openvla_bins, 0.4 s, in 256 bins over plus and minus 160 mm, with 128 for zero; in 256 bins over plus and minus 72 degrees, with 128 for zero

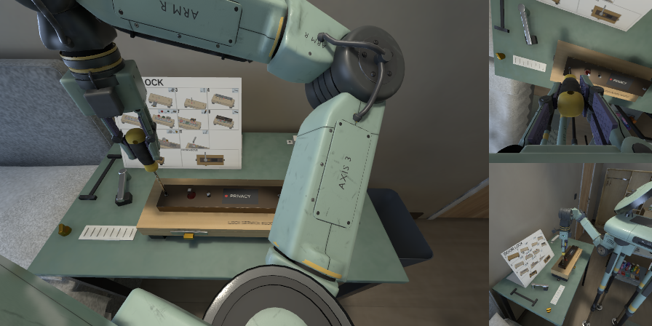R -196 -29 372, 0 67 74, 97 -19 17, 31. Base. Head 22 48. Camera 534, 0 -67 -74

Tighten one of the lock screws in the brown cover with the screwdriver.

128 128 128 128 157 160 0 128 128 128 128 128
